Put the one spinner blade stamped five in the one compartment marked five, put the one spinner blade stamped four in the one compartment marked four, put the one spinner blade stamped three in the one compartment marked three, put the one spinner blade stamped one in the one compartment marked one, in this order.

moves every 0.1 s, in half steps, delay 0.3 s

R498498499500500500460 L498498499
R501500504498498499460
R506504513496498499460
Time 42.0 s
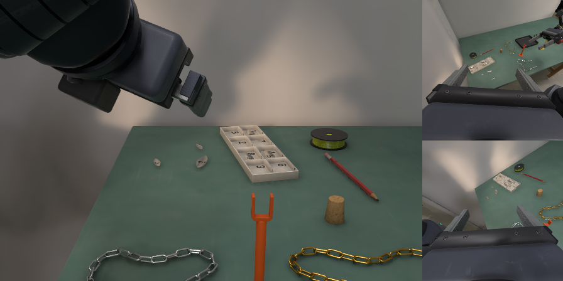C520 R484522365513547587590531469110e431432328 L440482451582548469459511409110e318430458

R514512531495494496500 L497500501
R525522547491490495460
R535530563488484493460
R543534575484482490460
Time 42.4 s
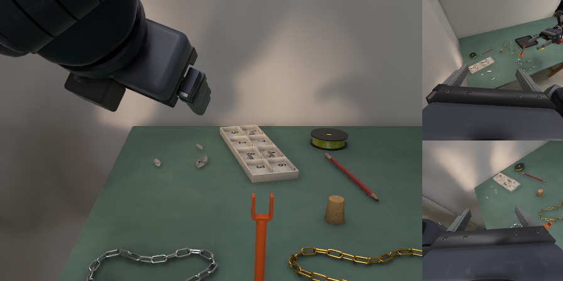C520 R485522367513548587590530470094e431432328 L440482451582548469459511409110e318430458

R547538583483480489460
R548538585483482489466
R548538585481480489500
R548538585481480489500
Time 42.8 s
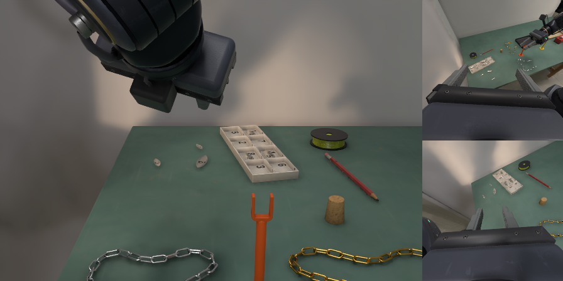C520 R493529381505555583595523479036e439436328 L440482452582548469459511409110e318430458

R549538583483482489500
R549538583483482489500
R547538581483482489500
R549538583483480489500
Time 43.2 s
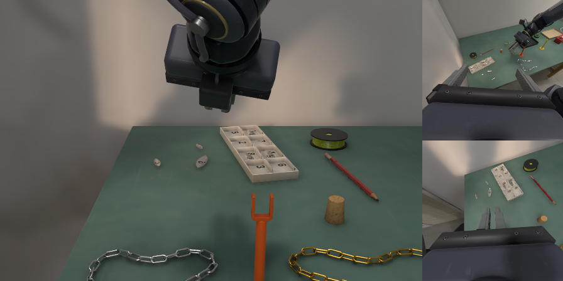C520 R503537399498565576599514490010e452442333 L440482452582548469459511409110e318430458

R549540583483480489500
R549540583481480489500
R546538578483482489500
R545538576484484490500
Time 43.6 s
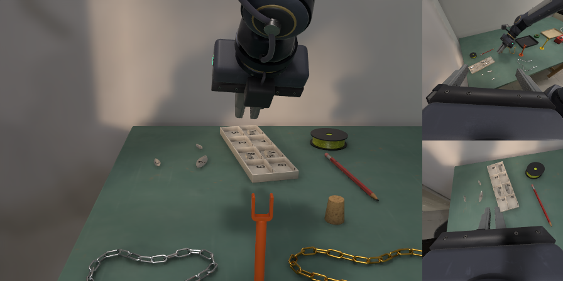C520 R514546416492574566600507503010e465450345 L440482452582548469459511409110e318430458

R538540560486486491500
R528542546490490492500
R516540527495494496500
R507536509
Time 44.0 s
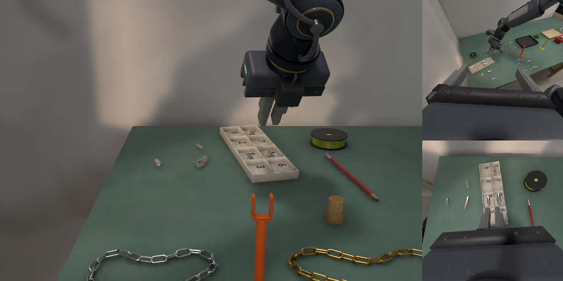C520 R524554432490582556599502516010e474461362 L440482452582548469459511409110e318430458

R500522500
R499510497
R498504499
hold
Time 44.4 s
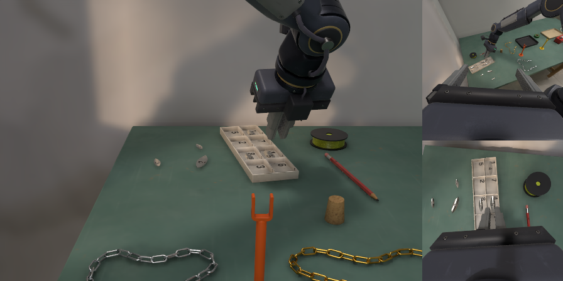C520 R527562437489585552598500520010e478469371 L440482452582548469459511409110e318430458

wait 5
R496496499
hold
R496496499
hold
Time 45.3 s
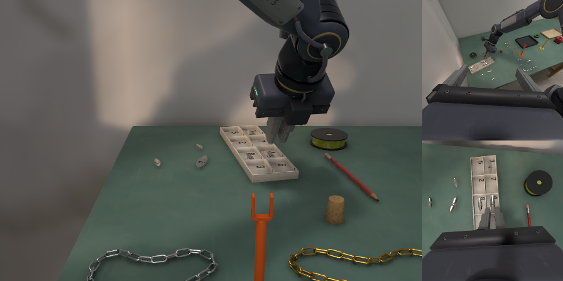C520 R527563437489585552598500520010e478470371 L440482452582548469459511409110e318430458

hold
hold
R497502509
R494508521498500499500
R490516539
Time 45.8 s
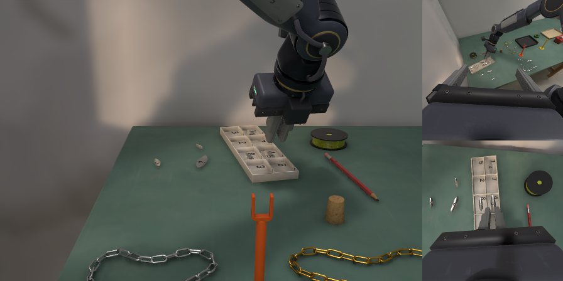C520 R527563437489585552598500520010e478470371 L440482452582548469459511409110e318430458

R489520547
R490522539
R492524527
R496522511
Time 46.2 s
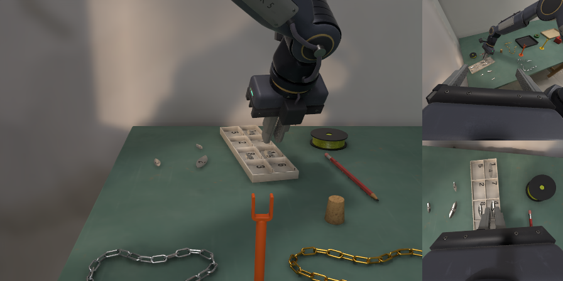C520 R526565443489585552598500520010e478471374 L440482452582548469459511409110e318430458

R499518504501502498504
R498510499
R499502497500500500500
R499498497
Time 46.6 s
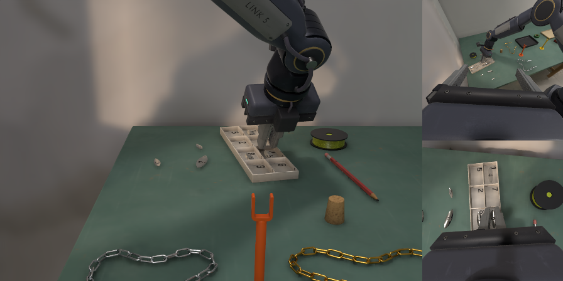C520 R525570447490585552598500520010e479476379 L440482452582548469459511409110e318430458

hold
hold
R499500497
R499502497
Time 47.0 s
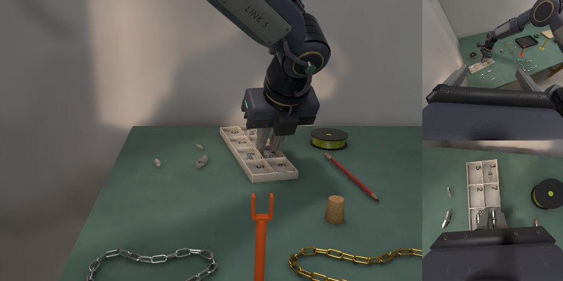C520 R525571447490585552598500519014e479476379 L440482452582548469459511409110e318430458

R499504497
R501504498
hold
R498500499
hold
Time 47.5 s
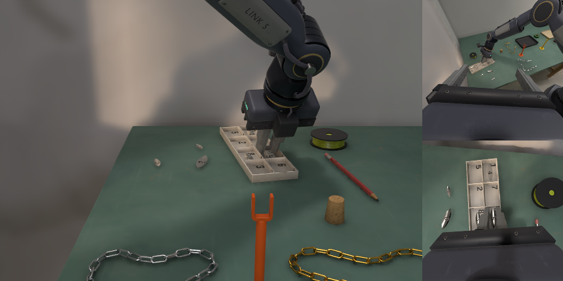C520 R525572447490585552598500519014e479477379 L440482452582548469459511409110e318430458

hold
hold
R498500499500500500494
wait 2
R498500499500500500504
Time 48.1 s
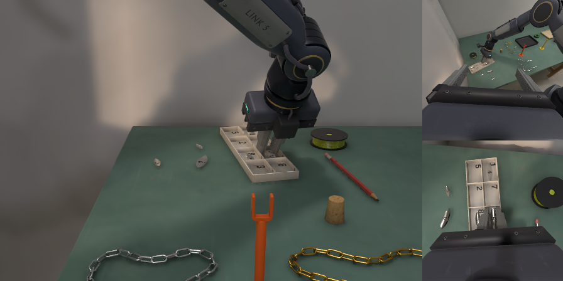C520 R525572447490585552598500519014e479477379 L440482452582548469459511409110e318430458

R498500499500500500504
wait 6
R498490499
R497476501
R494456506502500501500
R488446517
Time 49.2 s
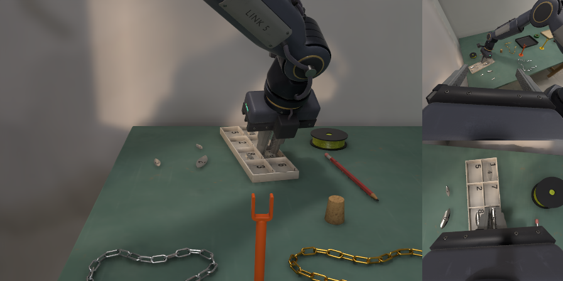C520 R525572447490585552598500519012e479477379 L440482452582548469459511409110e318430458

R473456546504500499500
R459476572506500500500
R449492588508500501500
R449498588510500502500
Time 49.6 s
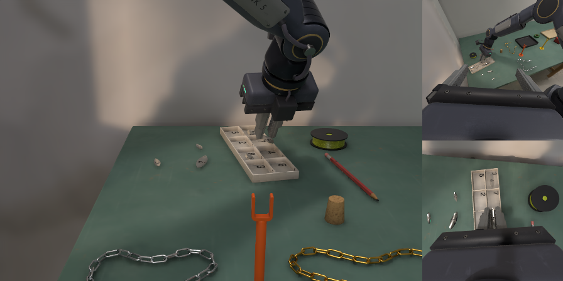C520 R523564450490585552598500519012e477473378 L440482452582548469459511409110e318430458

R456504576508500501500
R464512559506500502500
R479520535504500501500
R491524514e509524503
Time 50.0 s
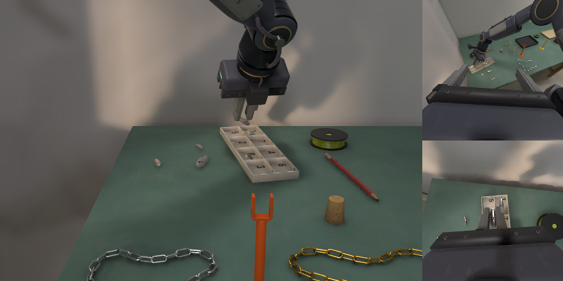C520 R514563467489581557598500519012e474472385 L440482452582548469459511409110e318430458

R500518500
R499508497
hold
hold
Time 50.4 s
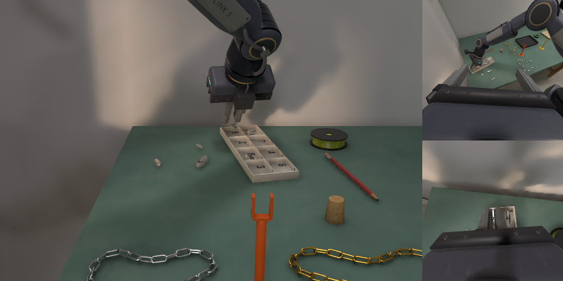C520 R510567473488580559598500519012e474476390 L440482452582548469459511409110e318430458

hold
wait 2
R501504498
R501508498
R498512499
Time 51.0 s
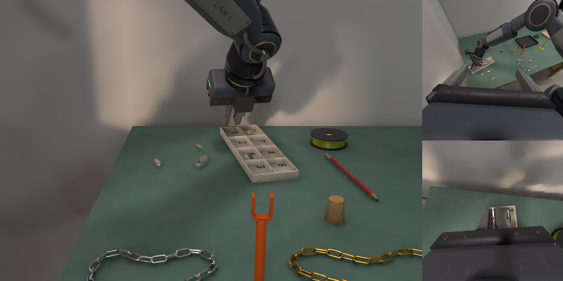C520 R510568473488580559598500519012e475477389 L440482452582548469459511409110e318430458

R498512499
R498512499
R499510497
hold
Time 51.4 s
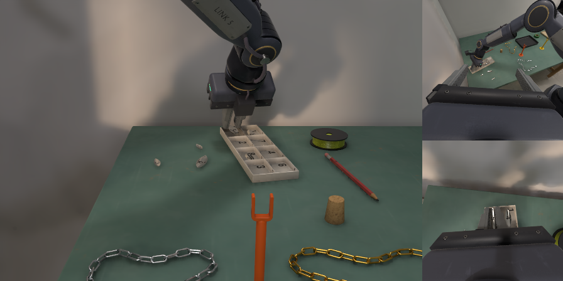C520 R510570473488580559598500519012e475478390 L440482452582548469459511409110e318430458

hold
hold
R498498499500500500510
R498498499500500500503
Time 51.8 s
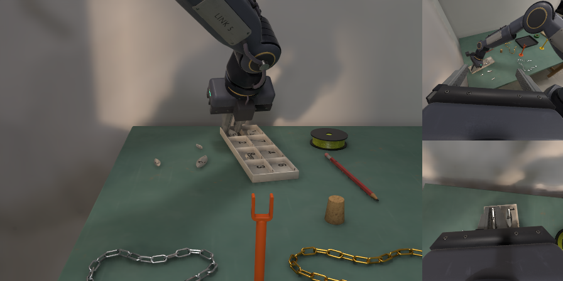C520 R510572473488580559598500519012e476479390 L440482452582548469459511409110e318430458

hold
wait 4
R501498498500500500495
hold
hold
